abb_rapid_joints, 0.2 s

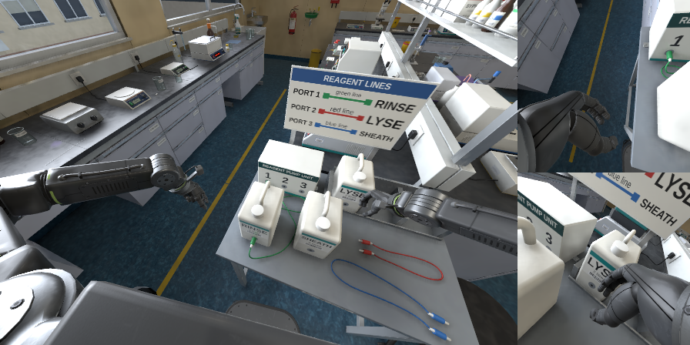R joints 94 69 -123 112 49 -35 72, 495 -282 156, -5 21 -98, 100 -3 -6, 28, tips 13 19 105, 20 60 105, 5 60 105, -8 34 56, -18 33 50. L joints 72 77 -95 121 70 -60 88, 402 266 159, -29 -49 -82, -73 -44 53, 28, tips 13 -19 104, 20 -60 105, 5 -60 105, -9 -34 55, -18 -34 49. Torso joints 868. Base. Camera 130 16 686, 65 13 -75, 20 -98 0
T_ROB_R: MoveAbsJ [93.9,68.9,-122.8,111.8,49.2,-35.1,72.0], vmax, fine, tool0;
T_ROB_R: g_MoveTo 28.2;
T_ROB_R: Set_thumb [12.8,19.2,104.5];
T_ROB_R: Set_index [19.6,60.0,105.3];
T_ROB_R: Set_middle [5.2,60.0,105.5];
T_ROB_R: Set_ring [-8.3,33.7,55.8];
T_ROB_R: Set_little [-18.0,32.9,49.9];
T_ROB_L: MoveAbsJ [71.7,76.7,-94.7,121.0,70.3,-59.6,88.5], vmax, fine, tool0;
T_ROB_L: g_MoveTo 28.2;
T_ROB_L: Set_thumb [12.9,-18.9,104.1];
T_ROB_L: Set_index [19.8,-59.6,105.3];
T_ROB_L: Set_middle [5.1,-59.9,105.3];
T_ROB_L: Set_ring [-8.6,-34.0,55.4];
T_ROB_L: Set_little [-18.5,-33.5,49.2];
Set_torso [868.2];
Set_base [0.0,0.0,0.0];

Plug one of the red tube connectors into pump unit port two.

T_ROB_R: MoveAbsJ [83.6,74.3,-121.8,109.6,31.9,-28.1,80.4], vmax, fine, tool0;
T_ROB_R: g_MoveTo 28.6;
T_ROB_R: Set_thumb [12.1,18.8,104.5];
T_ROB_R: Set_index [19.6,60.4,105.4];
T_ROB_R: Set_middle [5.1,60.2,105.5];
T_ROB_R: Set_ring [-8.3,33.7,56.1];
T_ROB_R: Set_little [-17.6,32.5,50.4];
T_ROB_L: MoveAbsJ [71.6,77.7,-94.5,121.3,68.2,-57.3,85.0], vmax, fine, tool0;
T_ROB_L: g_MoveTo 28.6;
T_ROB_L: Set_thumb [12.9,-18.0,104.5];
T_ROB_L: Set_index [20.0,-59.8,105.3];
T_ROB_L: Set_middle [5.5,-60.6,105.3];
T_ROB_L: Set_ring [-8.8,-34.1,54.6];
T_ROB_L: Set_little [-18.2,-33.6,48.5];
